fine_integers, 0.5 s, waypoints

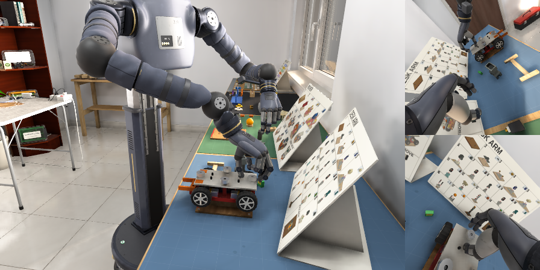R 594 -105 854, -1 -1 -100, 86 52 -1, 37, tips 15 21 124, 24 73 125, 6 73 125, -10 40 66, -22 39 60. L 449 169 895, 0 0 -100, -67 74 0, 37, tips 14 -20 125, 23 -73 125, 7 -73 125, -10 -40 66, -21 -39 59. Base. Camera 996 -687 1216, -68 66 -33, 70 72 0
59384,-10503,85444,-15432,-27356,202,3720,1517,2062,12441,2389,7284,12527,601,7279,12505,-981,4027,6565,-2159,3905,5978,44926,16869,89542,-11214,29316,2,3726,1445,-2035,12450,2338,-7259,12533,658,-7263,12513,-961,-4013,6559,-2138,-3889,5949,0,0,0

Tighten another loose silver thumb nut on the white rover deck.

59698,-10548,85323,-12497,-28810,9,3688,1493,2101,12445,2387,7304,12524,599,7330,12517,-983,4034,6584,-2138,3906,5982,44925,16887,89517,-11213,29320,0,3747,1454,-2025,12452,2335,-7254,12535,660,-7268,12509,-963,-4016,6573,-2118,-3889,5951,0,-3,0
